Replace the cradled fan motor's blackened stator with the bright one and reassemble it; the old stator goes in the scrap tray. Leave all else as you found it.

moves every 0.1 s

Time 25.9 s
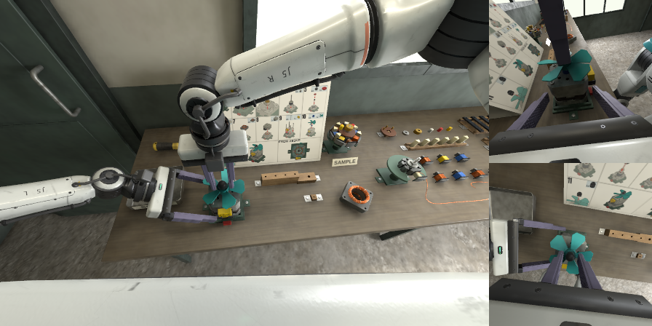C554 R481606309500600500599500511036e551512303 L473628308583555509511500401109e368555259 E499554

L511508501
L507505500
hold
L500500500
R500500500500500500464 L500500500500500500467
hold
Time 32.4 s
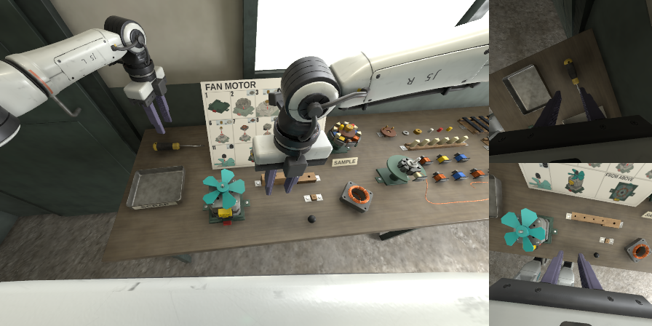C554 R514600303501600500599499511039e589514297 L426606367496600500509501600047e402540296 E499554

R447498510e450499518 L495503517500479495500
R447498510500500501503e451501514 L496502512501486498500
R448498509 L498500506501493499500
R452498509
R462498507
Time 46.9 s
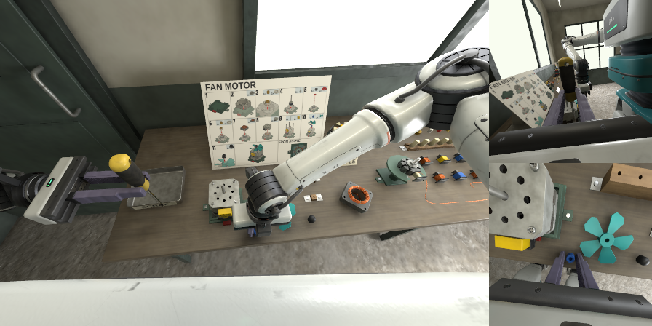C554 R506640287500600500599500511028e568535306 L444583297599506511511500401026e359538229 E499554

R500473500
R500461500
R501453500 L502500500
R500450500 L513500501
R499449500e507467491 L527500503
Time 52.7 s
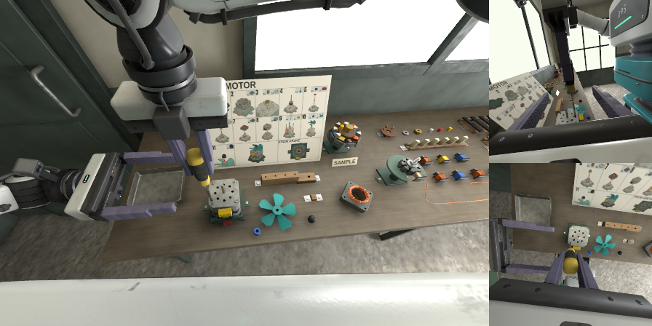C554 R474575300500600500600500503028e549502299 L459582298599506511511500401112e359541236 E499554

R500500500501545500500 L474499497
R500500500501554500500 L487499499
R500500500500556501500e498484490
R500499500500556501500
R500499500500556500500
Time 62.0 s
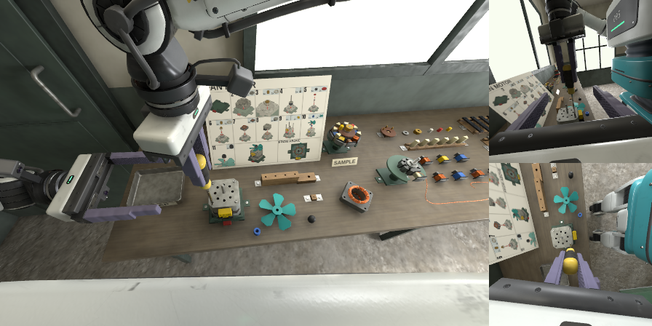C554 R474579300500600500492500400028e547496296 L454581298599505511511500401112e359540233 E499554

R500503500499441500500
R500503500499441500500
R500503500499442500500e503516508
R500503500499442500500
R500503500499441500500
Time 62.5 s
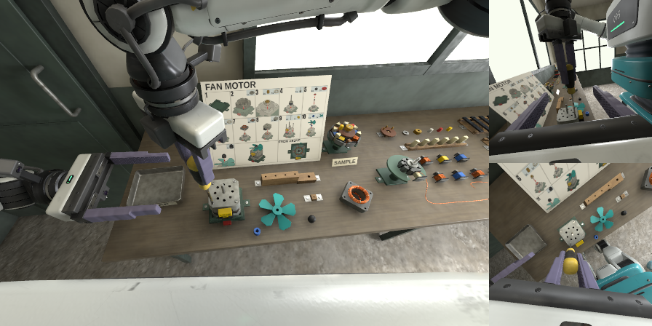C554 R474579300500600501585500447028e549504300 L454581298599505511511500401112e359540232 E499554

R500503500499441500500
R500503500499442500500e501515506
R500503500499442500500
R500503500499441500500
R500503500499441500500
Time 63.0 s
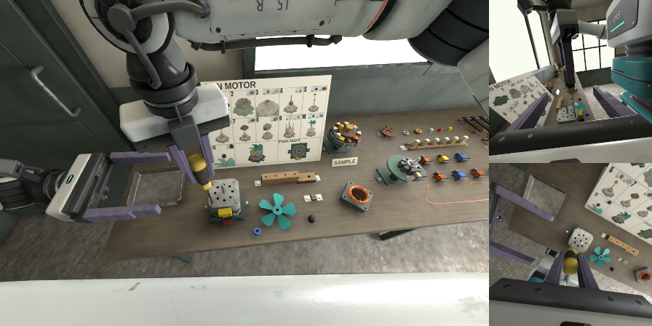C554 R474579300500600501586500551028e549511303 L454581298599505511511500401112e359540232 E499554

R500503500499442500500e499512504
R500503500499446500500
R500503500499466500500
R500503500499487500500
hold
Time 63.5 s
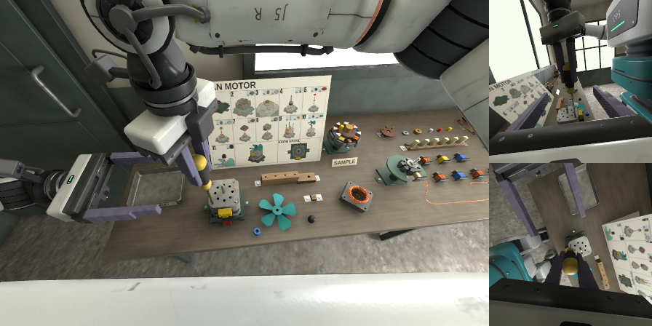C554 R474579300500600500540500592028e549516304 L454581298599505511511500401112e359540233 E499554

hold
R500500500500504500500
R500497500500512500500
R500497500500531500500
R501498500500549500500
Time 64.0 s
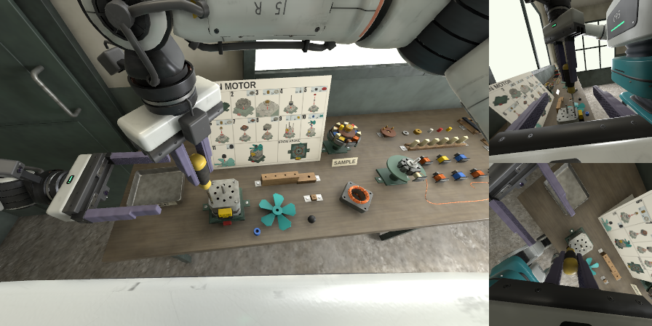C554 R474579300501600500568500573028e548514304 L454581298599505511511500401112e359540233 E499554

R501499501500557500500e501487496
R500500501500558500500
R500500500500558500500
R501500500500559500500
R501499500500559500500e501485494
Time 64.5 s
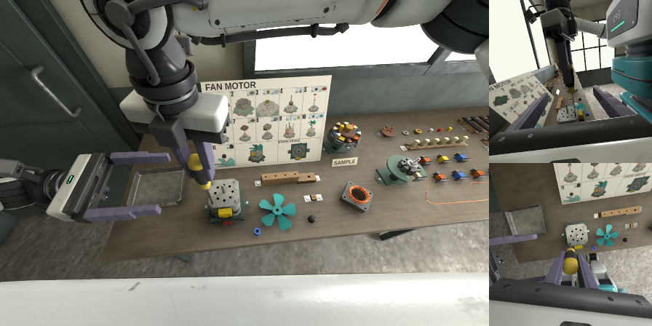C554 R474579300501600500598499482028e549508302 L454581298599505511511500401112e359540232 E499554

R501499500500559500500
R500500500501559500500
R500500500501558500500e499484492
R501500499500558500500
R501500499500559500500
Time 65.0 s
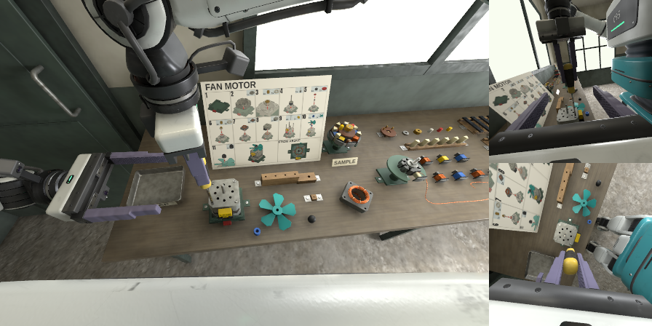C554 R475579300500600500515500401028e548499298 L454581298599505511511500401112e359540232 E499554

R500500500500559500500e496482489
R500499500500558500500
R500499499500558500500
R500500499501559500500
R499500500501559499500
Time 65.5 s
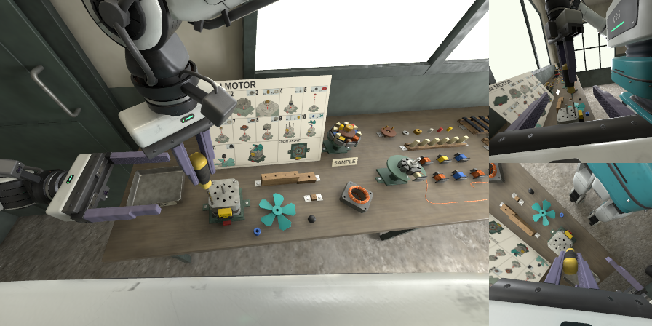C554 R475579300500600500417500443028e546490291 L454581298599505511511500401112e359540232 E499554

R499499500500558500500e490481483
R499499500500558500500
R500500499500557500500
R500503500500547500500
R500506500500529499500
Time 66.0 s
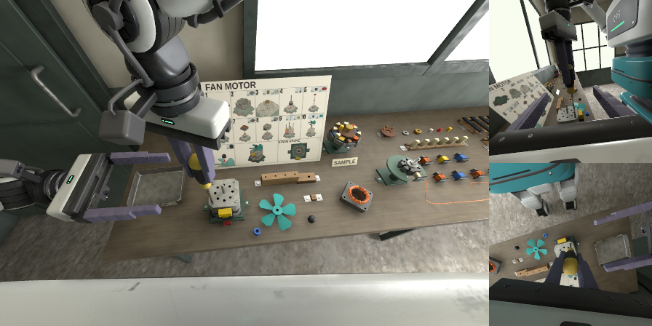C554 R474579300500600500407500537028e541481282 L454581298599505511511500401112e359540233 E499554

R500504499500493500500
R501503499500460500500
R501503500499445500500
R501503501499441500500
R501503501499441500500e510518517
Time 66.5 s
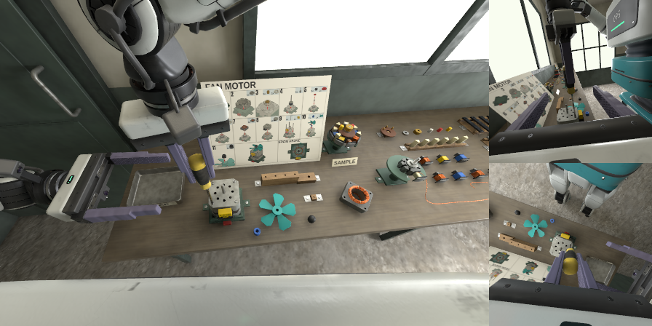C554 R474579300501600500408501460028e544487288 L454581298599505511511500401112e359540233 E499554

R501503501499442500500
R501503500499442500500
R501503501499441500500
R501503501499441500500e506519513
R501503501499441500500
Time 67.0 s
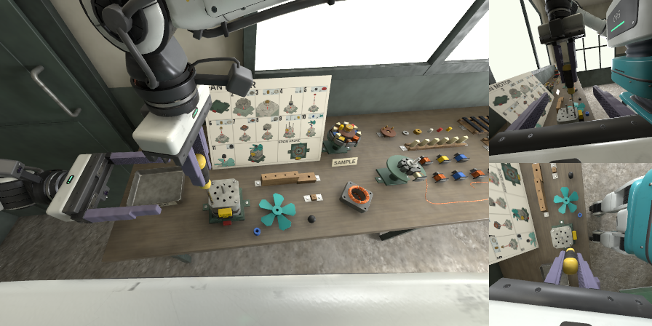C554 R474579300501600500493500400028e547496296 L454581298599505511511500401112e359540233 E499554

R500503501499441500500
R500503501499442500500e503517509
R500503500499442500500
R500503500499441500500
R500503500499441500500
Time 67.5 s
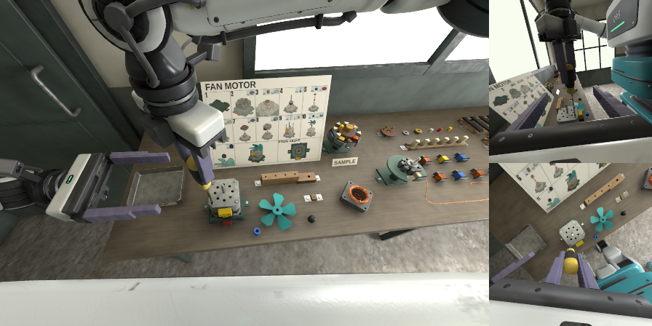C554 R474579300501600500585500448028e548504300 L454581298599505511511500401112e359540232 E499554

R500503500499442500500e502515507
R500503500499442500500
R500503500499441500500
R500503500499441500500
R500503500499442500500
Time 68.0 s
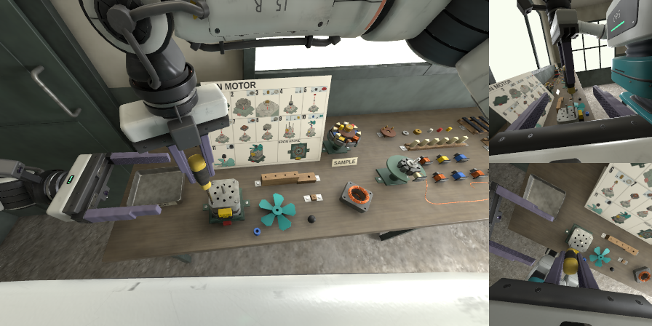C554 R474579300500600500586499551028e549512303 L454581298599505511511500401112e359540233 E499554

R500503500499442500500e500511503
R500503499499445500500
R500503499499466500500
R500503500499487500500
hold
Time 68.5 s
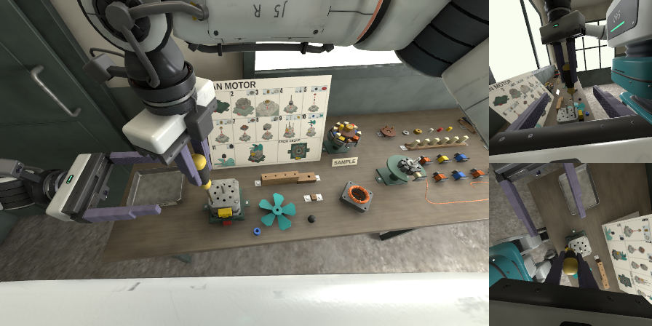C554 R474579300501600500540500592028e548515304 L454581298599505511511500401112e359540232 E499554

hold
R501500500500504500500
R501497500500512500500
R501497500499531500500
R501498500500549500500
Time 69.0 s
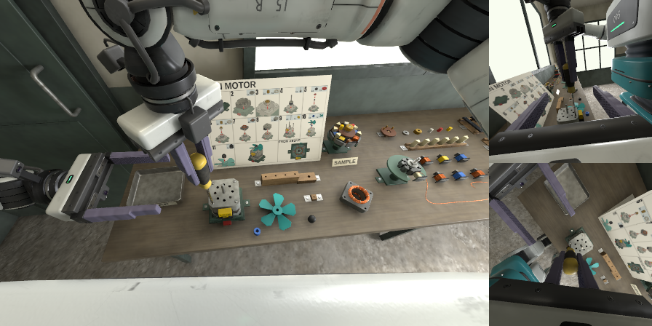C554 R474578300500600500560500580028e549514304 L454581298599505511511500401112e359540232 E499554

R500499501500557500500
R500500501500559500500e501485495
R501500501500559500500
R500499500500558500500
R500499500500558500500
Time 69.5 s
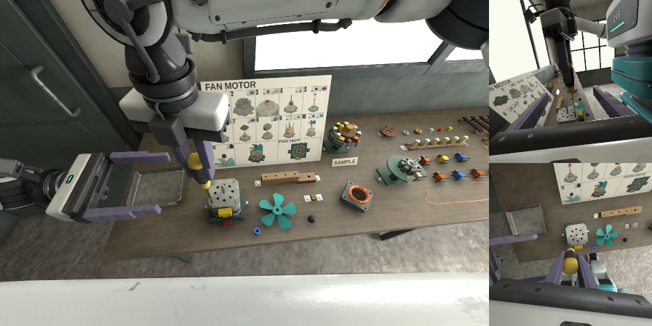C554 R474578300500600499596499471028e549507301 L454581298599505511511500401112e359540232 E499554

R501500500500559500500
R501500500500559500500e499484493
R500500500500559500500
R500500499501559500500
R501500499501558499500
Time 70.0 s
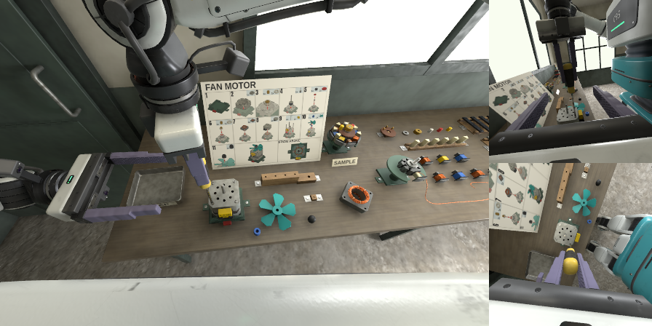C554 R474579300500600500526500403028e548499297 L454581298599505511511500401112e359540232 E499554

R501499499500558500500e496482489
R500499500500559500500
R500500499500559500500
R499500499500558500500
R499500500500558500500e492481484
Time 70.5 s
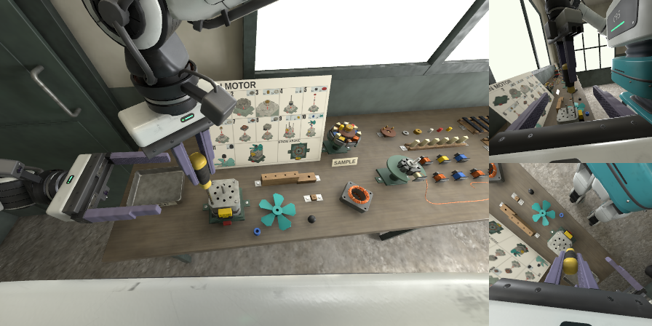C554 R474579300500600499425500434028e546490291 L454581298599505511511500401112e359540232 E499554

R500499500501559499500
R500499500501559499500
R500500500500556500500
R500503500500546500500
R500506500500529500500
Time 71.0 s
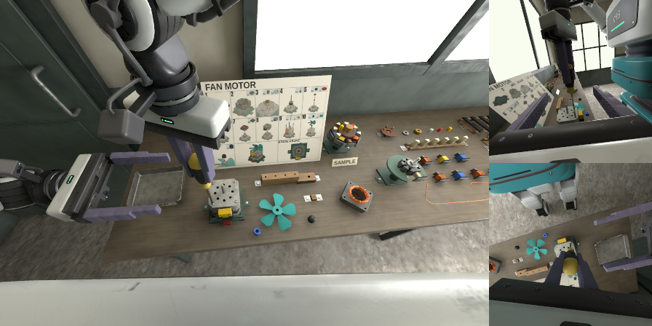C554 R474579300500600500405500532028e541481282 L454581298599505511511500401112e359540232 E499554

R500505499500493500500
R501503499500460500500
R501503500499445500500
R501503501499442500500e510518518
R501503500499441500500
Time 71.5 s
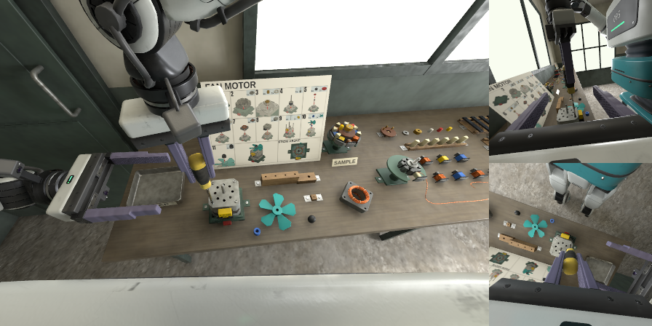C554 R474579300500600500408500461028e544486288 L454581298599505511511500401112e359540232 E499554

R501503500499441500500
R501503501499441500500
R501503501499442500500e507518514
R501503501499442500500
R500503501499441500500
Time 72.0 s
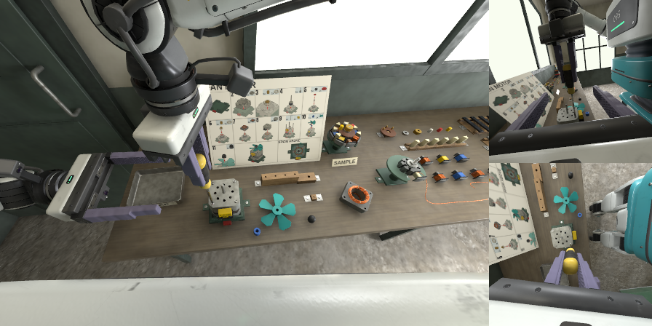C554 R474579300500600500492500400028e547495295 L454581298599505511511500401112e359540233 E499554

R500503501499441500500
R500503500499442500500e503517509
R500503500499442500500
R500503500499441500500
R500503500499441500500
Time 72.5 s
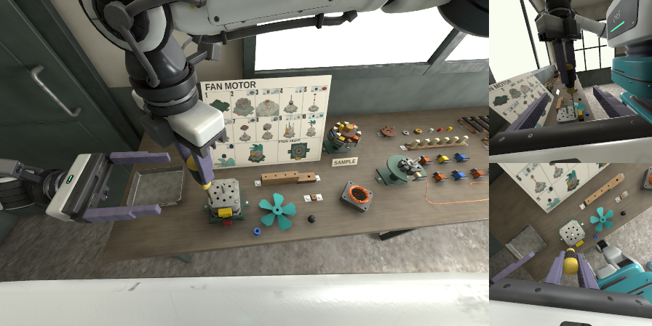C554 R474579300501600501579500438028e548504300 L454581298599505511511500401112e359540232 E499554

R500503500499441500500e502515507
R500503500499441500500
R500503500499442500500
R500503500499442500500
R500503500499442500500e500513504
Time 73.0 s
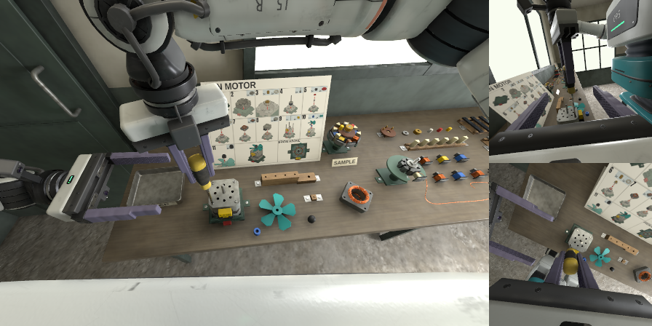C554 R474579300500600501591499541028e549512303 L454581298599505511511500401112e359540233 E499554

R500503499499441500500
R500503499499445500500
R500503500499466500500
R500503500499487500500
hold
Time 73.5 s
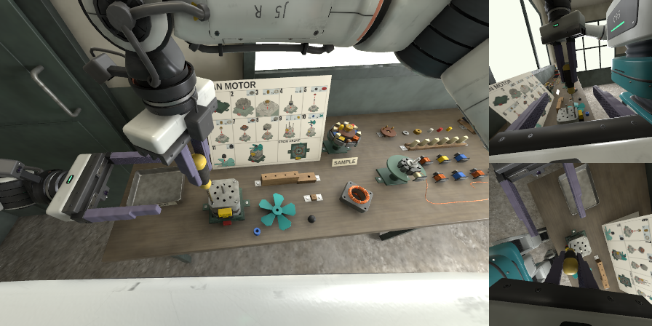C554 R474579300500600500539500592028e548515304 L454581298599505511511500401112e359540232 E499554

hold
R501500500499504500500
R501497500499513500500
R500497500499531500500
R500498500500549500500e500487496
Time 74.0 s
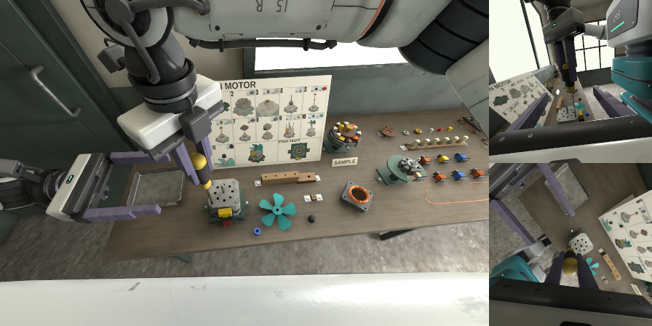C554 R474578300500600499568500573028e549514304 L454581298599505511511500401112e359540232 E499554

R500499501500557500500
R501499501500558500500
R501500501500558500500
R501500500500559500500
R500500500500559500500e499484494
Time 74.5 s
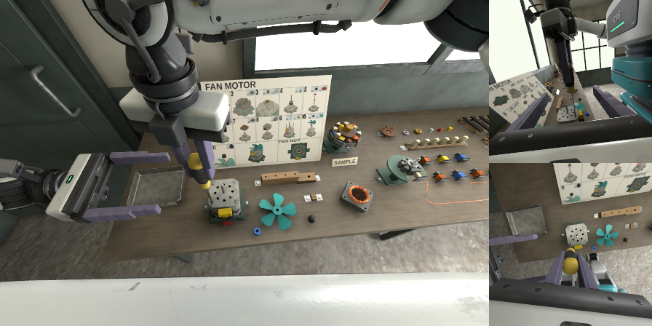C554 R474578300500600500596500471028e549507301 L454581298599505511511500401112e359540232 E499554

R501500500500559499500
R500499500500559500500
R500500500501558500500
R501500499501558500500e498483490
R501500499500559500500
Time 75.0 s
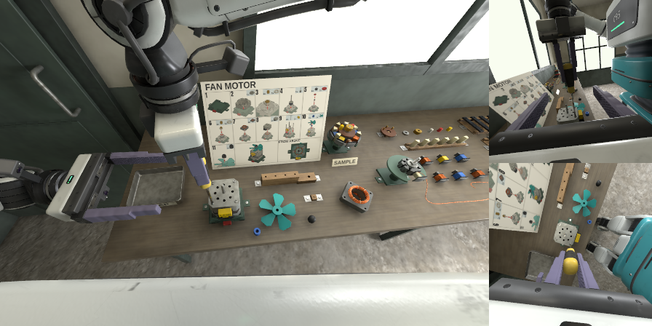C554 R474578300500600500526500404028e548498297 L454581298599505511511500401112e359540232 E499554

R500499499500559500500
R500499500500558500500e495482488
R500500499500558500500
R500500499500559500500
R499500500500559500500
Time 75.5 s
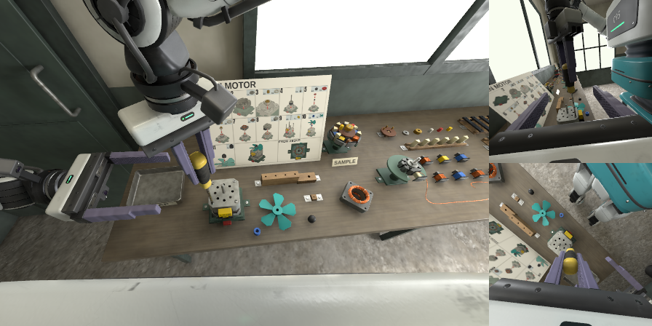C554 R475578300500600499424500435028e546489291 L454581298599505511511500401112e359540232 E499554

R499499500501558499500
R500499499501558499500e488480481
R500500499500557500500
R500503500500547500500
R500506501500529500500
